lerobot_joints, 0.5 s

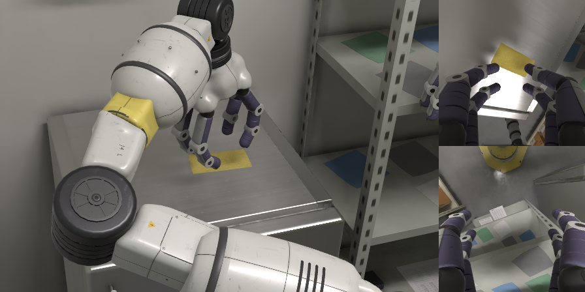R joints 133 14 -93 87 128 -98 -5, 571 0 1031, 0 0 -100, 17 99 0, 202, tips 29 -117 235, 29 116 235, -29 116 235, -29 -116 235. L joints 141 70 -114 103 -68 94 -23, 635 561 928, 17 -14 -97, 53 -82 21, 63, tips 29 44 235, 29 -44 235, -29 -44 235, -29 44 235. Torso joints 346. Camera -634 766 1768, 82 -13 -55, -14 -99 3
{"right_j1.pos": 132.6, "right_j2.pos": 13.6, "right_j3.pos": -93.4, "right_j4.pos": 87.2, "right_j5.pos": 128.2, "right_j6.pos": -97.8, "right_j7.pos": -5.3, "right_grip.pos": 100, "right_thumb_x.pos": 29.5, "right_thumb_y.pos": -116.6, "right_thumb_z.pos": 234.7, "right_index_x.pos": 29.5, "right_index_y.pos": 116.4, "right_index_z.pos": 234.7, "right_middle_x.pos": -29.5, "right_middle_y.pos": 116.4, "right_middle_z.pos": 234.7, "right_ring_x.pos": -29.5, "right_ring_y.pos": -116.4, "right_ring_z.pos": 234.7, "left_j1.pos": 141.1, "left_j2.pos": 69.8, "left_j3.pos": -114.5, "left_j4.pos": 103.0, "left_j5.pos": -68.1, "left_j6.pos": 94.2, "left_j7.pos": -23.5, "left_grip.pos": 31, "left_thumb_x.pos": 29.4, "left_thumb_y.pos": 43.8, "left_thumb_z.pos": 234.7, "left_index_x.pos": 29.5, "left_index_y.pos": -44.3, "left_index_z.pos": 234.7, "left_middle_x.pos": -29.5, "left_middle_y.pos": -44.0, "left_middle_z.pos": 234.7, "left_ring_x.pos": -29.5, "left_ring_y.pos": 43.9, "left_ring_z.pos": 234.7, "t1.pos": 346.4}

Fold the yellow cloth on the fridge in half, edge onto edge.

{"right_j1.pos": 132.6, "right_j2.pos": 13.7, "right_j3.pos": -93.3, "right_j4.pos": 87.1, "right_j5.pos": 128.2, "right_j6.pos": -97.8, "right_j7.pos": -5.3, "right_grip.pos": 100, "right_thumb_x.pos": 29.5, "right_thumb_y.pos": -116.6, "right_thumb_z.pos": 234.7, "right_index_x.pos": 29.5, "right_index_y.pos": 116.3, "right_index_z.pos": 234.7, "right_middle_x.pos": -29.5, "right_middle_y.pos": 116.3, "right_middle_z.pos": 234.7, "right_ring_x.pos": -29.5, "right_ring_y.pos": -116.3, "right_ring_z.pos": 234.7, "left_j1.pos": 139.1, "left_j2.pos": 60.7, "left_j3.pos": -116.9, "left_j4.pos": 93.7, "left_j5.pos": -64.2, "left_j6.pos": 101.6, "left_j7.pos": -43.7, "left_grip.pos": 31, "left_thumb_x.pos": 29.4, "left_thumb_y.pos": 43.5, "left_thumb_z.pos": 234.6, "left_index_x.pos": 29.5, "left_index_y.pos": -44.2, "left_index_z.pos": 234.7, "left_middle_x.pos": -29.5, "left_middle_y.pos": -43.4, "left_middle_z.pos": 234.4, "left_ring_x.pos": -29.5, "left_ring_y.pos": 44.2, "left_ring_z.pos": 234.8, "t1.pos": 345.5}
